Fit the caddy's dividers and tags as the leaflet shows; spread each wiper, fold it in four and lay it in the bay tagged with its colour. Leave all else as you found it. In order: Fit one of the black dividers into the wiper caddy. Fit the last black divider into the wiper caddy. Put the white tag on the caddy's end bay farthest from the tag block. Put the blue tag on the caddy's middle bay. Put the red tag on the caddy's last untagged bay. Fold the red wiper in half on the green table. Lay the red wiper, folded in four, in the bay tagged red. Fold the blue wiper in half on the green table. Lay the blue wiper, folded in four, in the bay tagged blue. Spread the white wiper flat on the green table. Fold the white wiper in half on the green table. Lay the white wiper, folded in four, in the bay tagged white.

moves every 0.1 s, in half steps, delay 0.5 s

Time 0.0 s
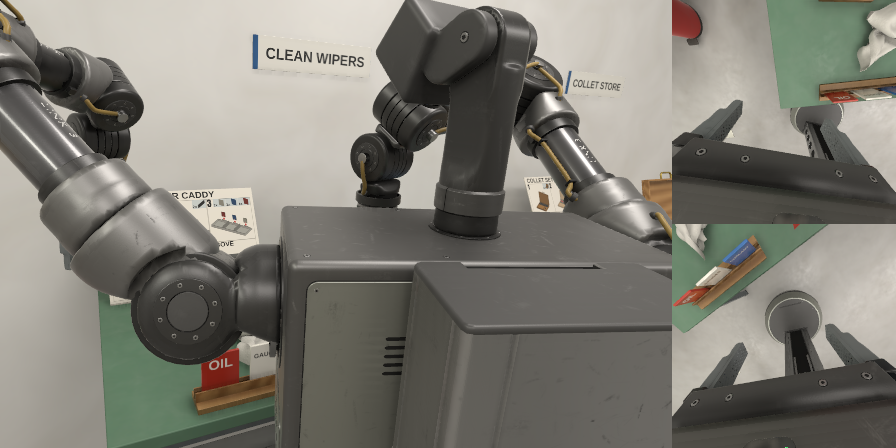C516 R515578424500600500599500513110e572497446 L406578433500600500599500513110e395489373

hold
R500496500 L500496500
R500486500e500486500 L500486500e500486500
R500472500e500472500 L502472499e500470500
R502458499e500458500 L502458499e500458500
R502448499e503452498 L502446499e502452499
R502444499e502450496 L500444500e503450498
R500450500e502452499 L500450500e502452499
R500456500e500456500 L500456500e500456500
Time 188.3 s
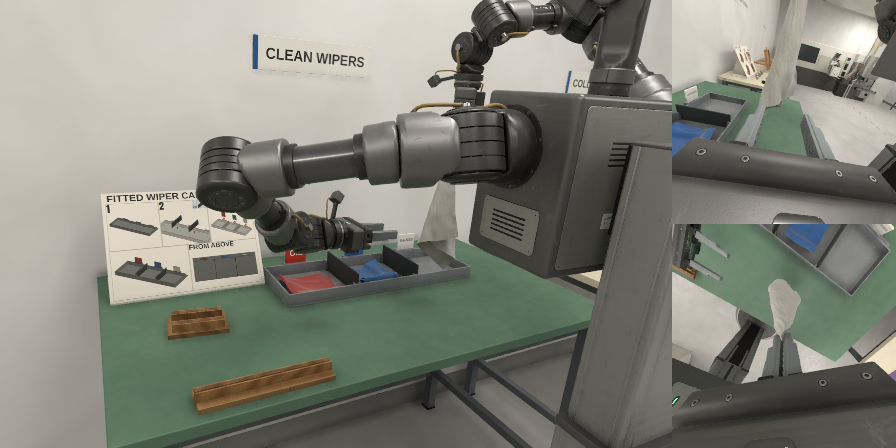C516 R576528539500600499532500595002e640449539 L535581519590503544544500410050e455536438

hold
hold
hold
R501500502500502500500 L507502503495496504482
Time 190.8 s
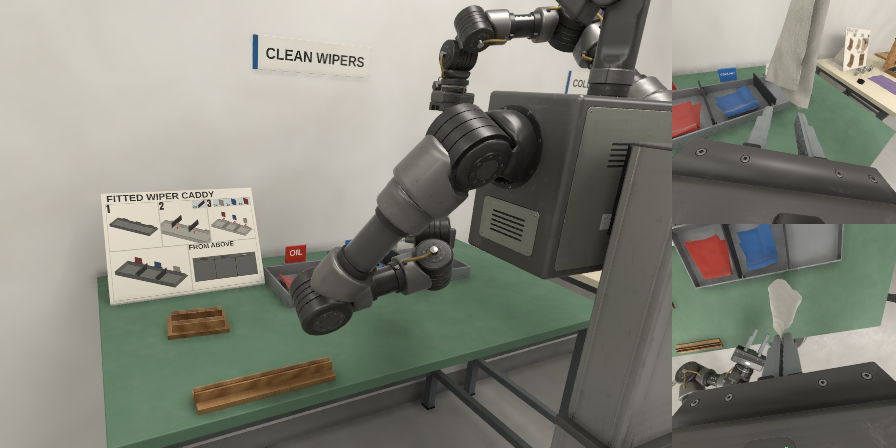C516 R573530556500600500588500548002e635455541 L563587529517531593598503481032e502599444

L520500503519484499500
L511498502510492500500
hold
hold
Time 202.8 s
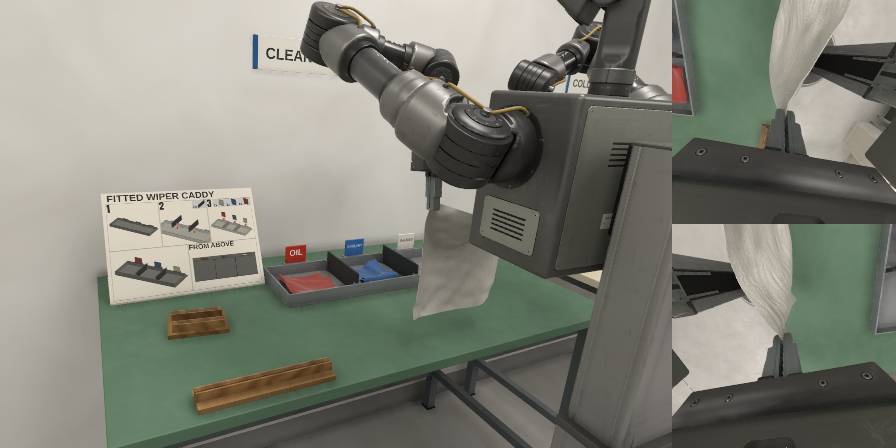C516 R607561523506599488456514589002e655465556 L555561497507599487544486411002e493475490

R508500504 L493500497
R511498505 L491500494
R511498505 L490500493
R511500505500500497500 L489500495
R510500507 L489500495
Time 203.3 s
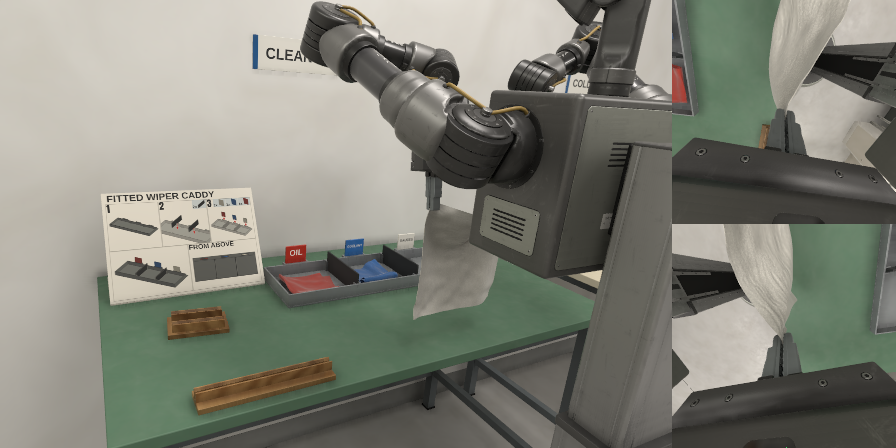C516 R607561523506599488456514589002e655465556 L555561497507599487544486411002e493475490

R506500505 L492500496
R504500502
hold
L500500500
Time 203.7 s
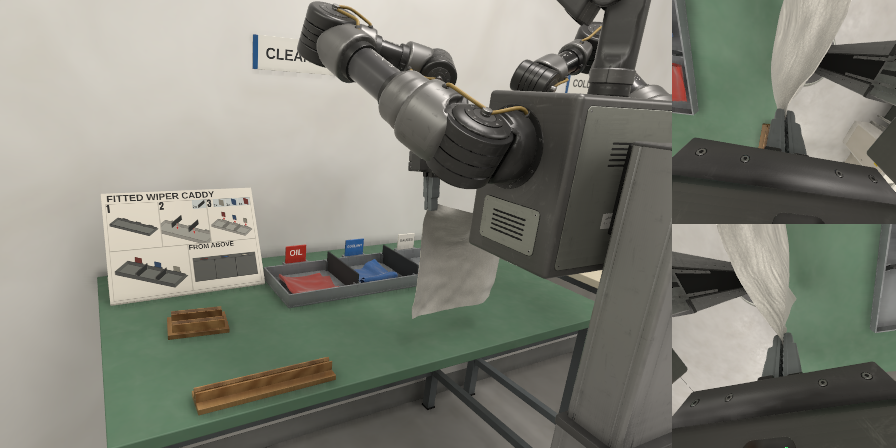C516 R609561524505599488456514589002e657465557 L554561497507599487544486412002e491475489

hold
hold
hold
hold
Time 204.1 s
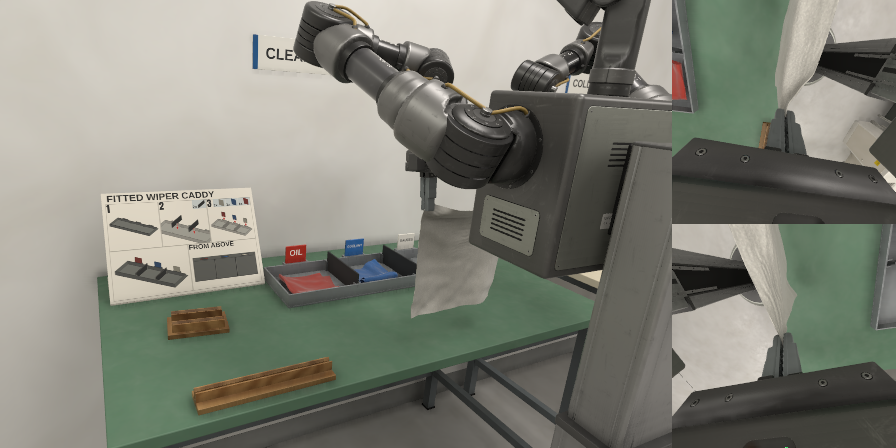C516 R610561525507599488456514589002e658465557 L552561496507599487544486411002e490476488

hold
hold
hold
hold
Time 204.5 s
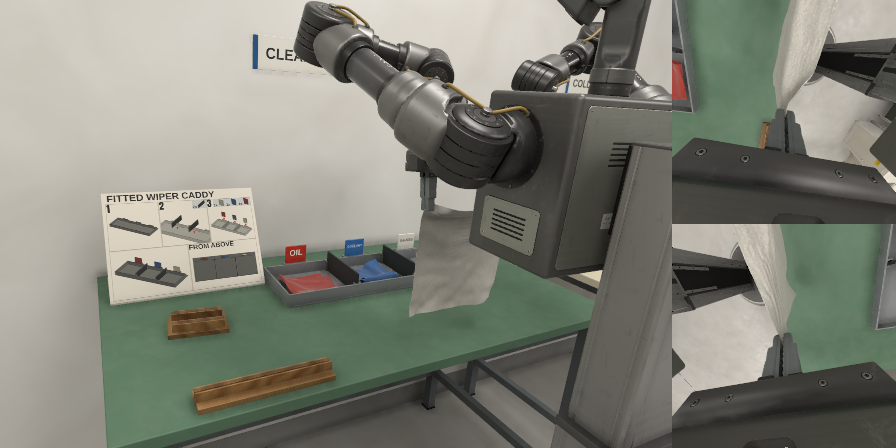C516 R610561525507599488456514589002e658465557 L552561496507599487544486411002e490476488

hold
hold
hold
R502500499 L500500497
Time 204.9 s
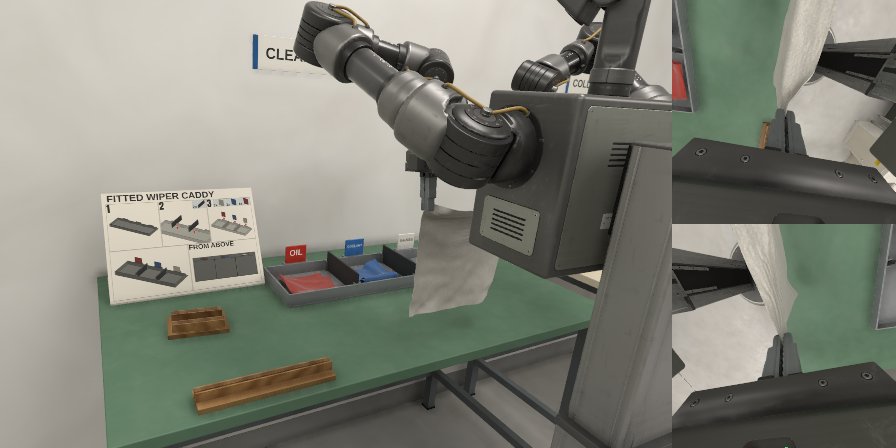C516 R610561525507599488456514589002e658465557 L552561496507599487544486411002e490476488

R508506487496498498500 L507506485497500500500
R514516472490498497500 L514516472492502496500
R528532450483500493500 L527532448484502492500
R537540436479500491500 L533540434479500488500
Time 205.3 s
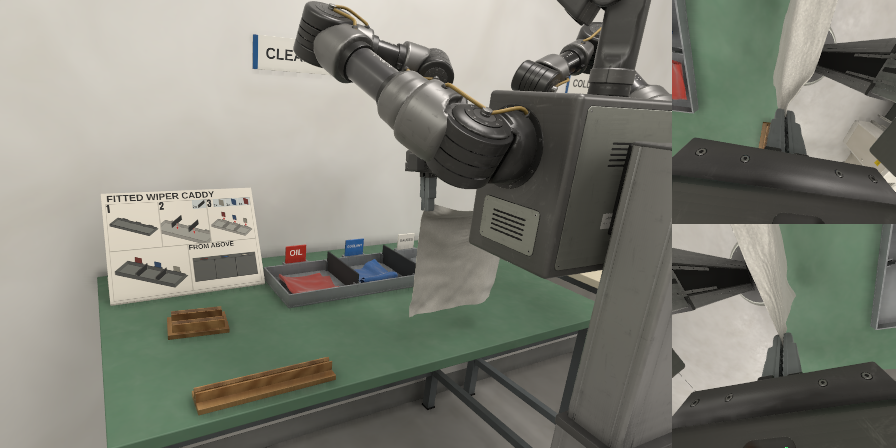C516 R610561525507599488456514589002e658465557 L552561496507599487544486411002e490476488

R532536445481500491500 L528536443481500491500
R519526464488500494500e485522511 L517526463488500494500e505512511
R512520476492500496500e487516507 L513520473492502496500e523458498
R511518477492500496500 L512518476492502496500e549410489
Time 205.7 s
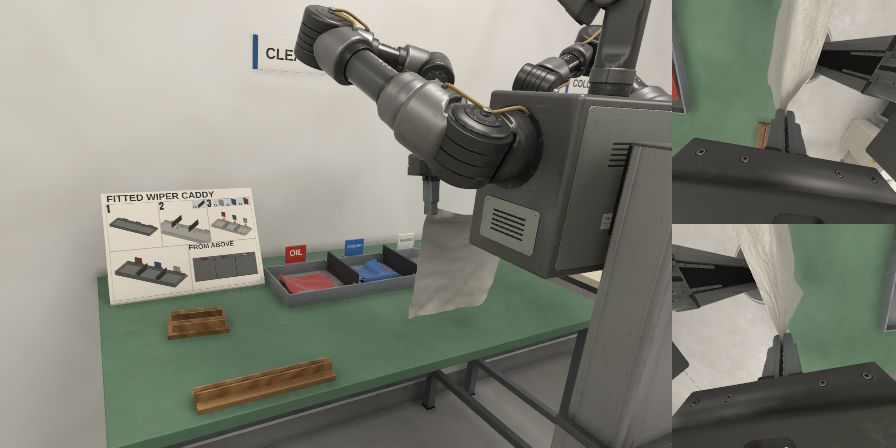C516 R612563521508598484456518588002e658467558 L554563492508598484543482412002e490477489

R514518478493500497500 L511518477492500496500e578384485
R515518479493500497500 L515518477491500494500e625370488
R515522479492500496500 L514520478492500496500e676372494
R518544470488500494500 L514540475491498494500e665438523
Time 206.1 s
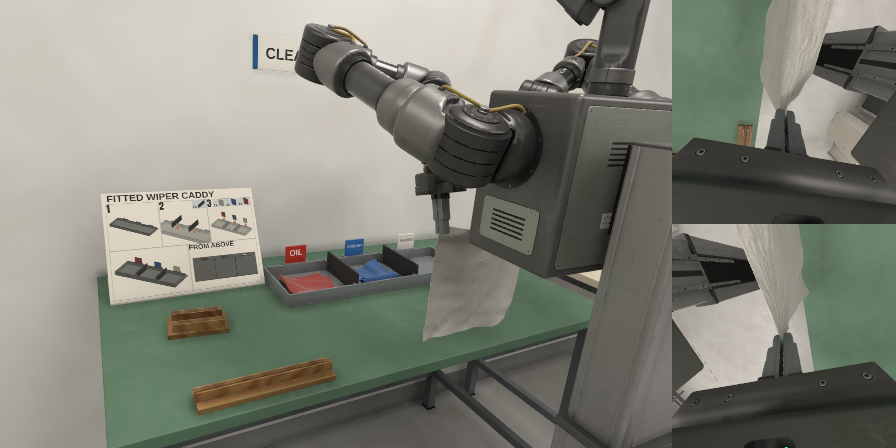C516 R618570512513595473458530585002e656474562 L559570482513595473542470414002e490484493

R524570458485500493500 L517566465487496492500
R519590461484500492500 L514588465486498491500e488612583
R506596478485500493500 L505598476486500491500e434648575
R493598500489500495500 L494600499e418656554
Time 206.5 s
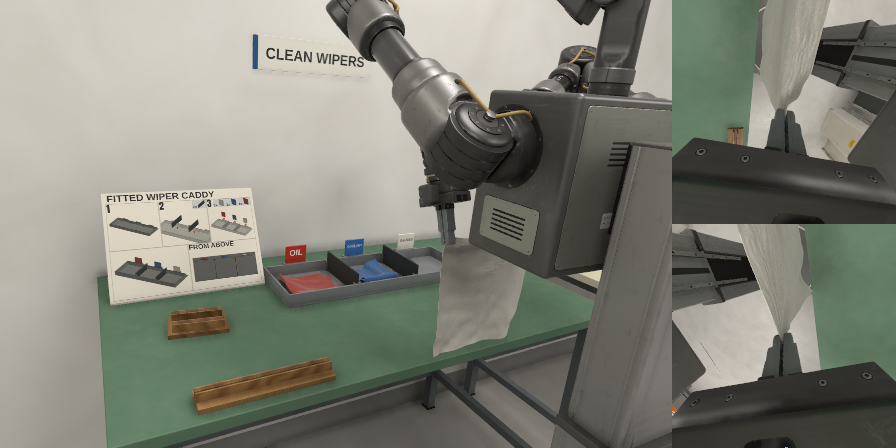C516 R620574507516593468458536584002e654478563 L561574477515593467540464416002e506463491

R488594521495500496500 L488594521495500496500e420646529
R480582544 L478582545500500500500e423620506
R471574566504500502500 L468574565502500503500e428606493
R458562582505500504500 L457562581505500504500e439586485
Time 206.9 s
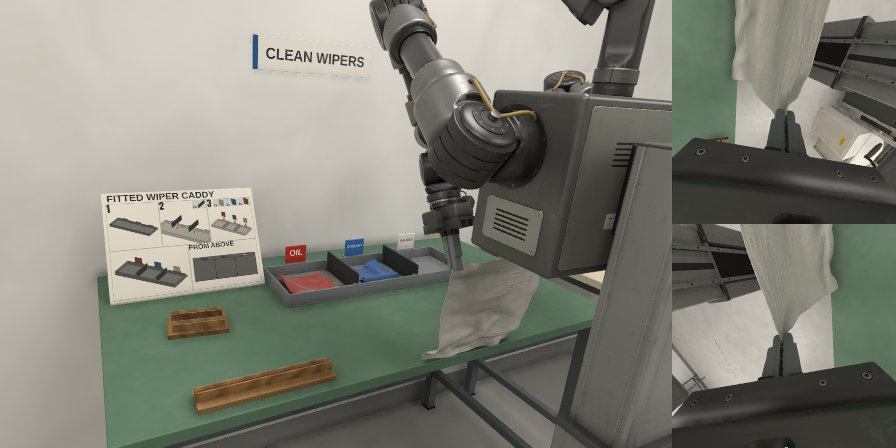C516 R624589500520589459460546580002e648493568 L565588470520589459539455420002e525465500

R451552592508500504500 L451554592508500504500e447574482
R449544596510500503500 L449546596509500506500e458564483
R450542595511500505500 L449540596509500506500e469562485
R450540598509500506500 L450538598509500506500e483556493
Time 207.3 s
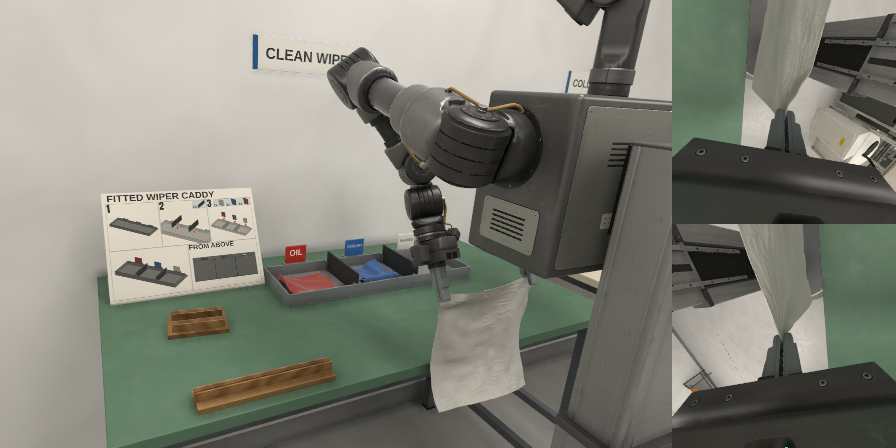C516 R621607506522587455461550578002e646512570 L561607476522587456538451422002e508494508

R450540598509500506500e475528493 L450540598509502506500e496552498
R450542595508500504500e471536491 L452542597509502506500
R453546591508500504500e466538487 L452544594508500504500
R455546587508500504500e463544483 L456544589508500504500e526536516
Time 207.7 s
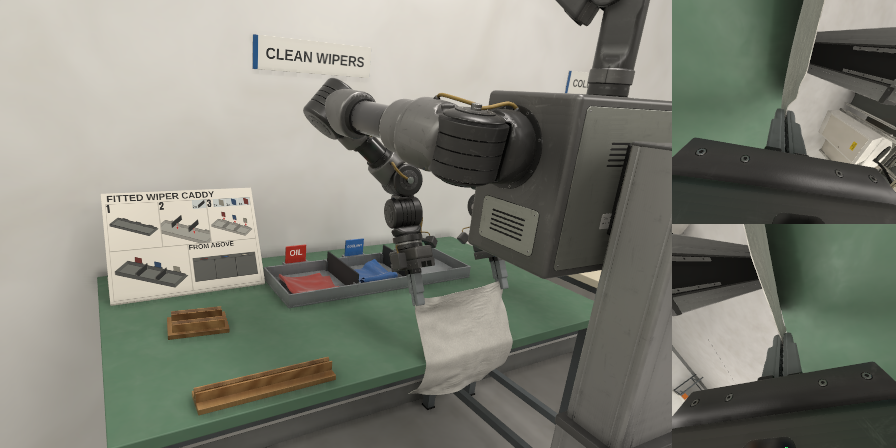C516 R611618525520589460460545580002e644516570 L552618495520590460540456420002e497510505

R459548579507500503500e458548479 L459548584507500503500e535544514
R460548574507500503500e451552474 L462548577507500503500e540550518
R462548570507500503500e447556467 L462548574506500505500e547552518
R467544563507500503500e447560462 L468542568508502504500e547548518
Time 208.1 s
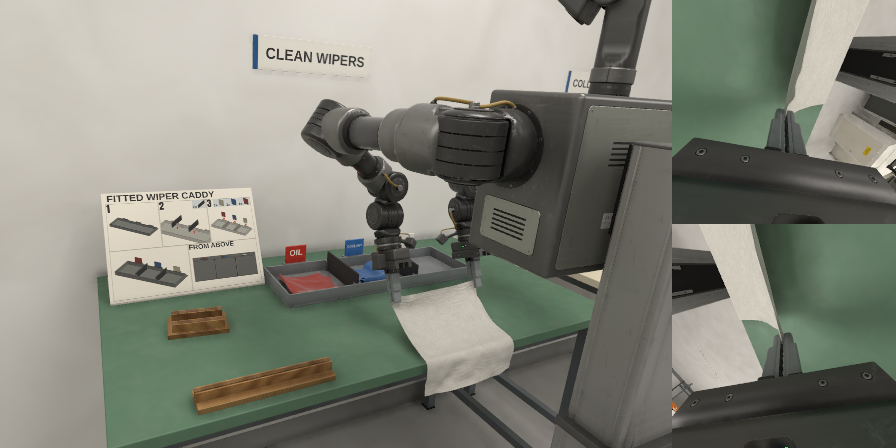C516 R602626544517592464459540582002e639521568 L542626514517592465541461417002e495521504

R473538554507500503500e448556459 L473536559508502504500e548544515
R479528540e459538463 L482526543e540534508
R486518525504500502514e474522474 L489516525505500504514
R494508512504500502500e491512491 L495506514
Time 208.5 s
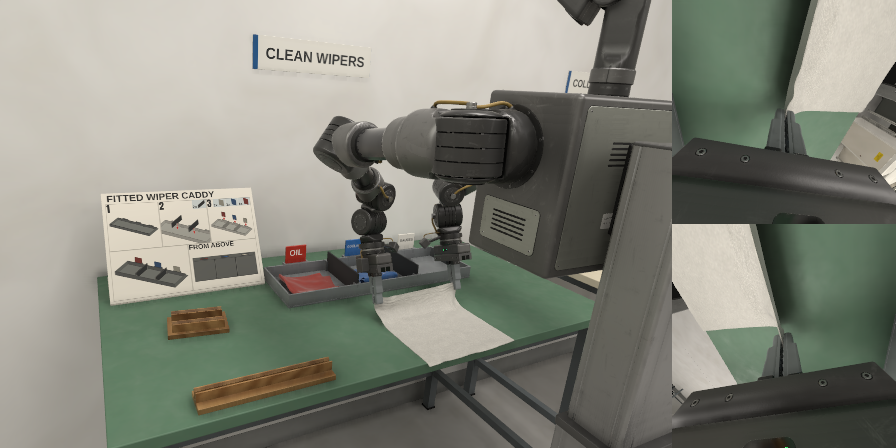C516 R593636561515594468458535584002e629530564 L533636531516593468542465416002e502530507

Re500504500
R498502501 L500504503
R497504507 L499502506
R490502517507500503500 L492500516504500502500
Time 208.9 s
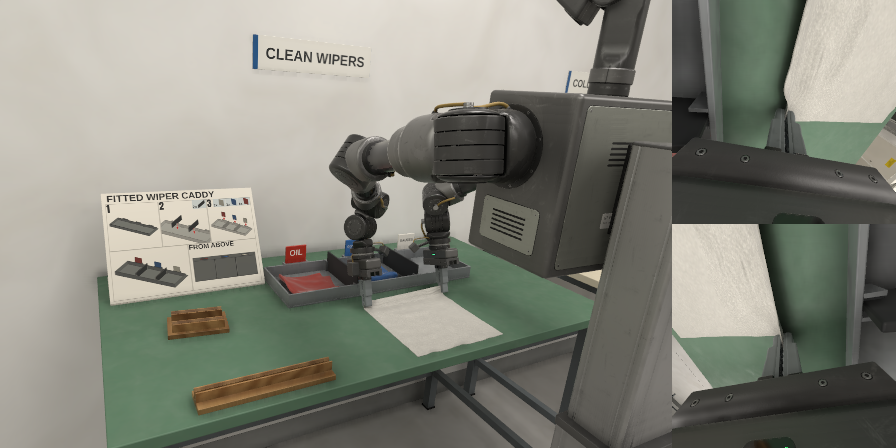C516 R588643571514595471457532584002e619541556 L529643541514595472542468415002e512539510

R485496531511500505500 L486494528509500506500
R490474530515500507500 L482472526513500508500
R499448518517500510528 L488446511516500508528
R513432491518500511500 L503432483519500509500
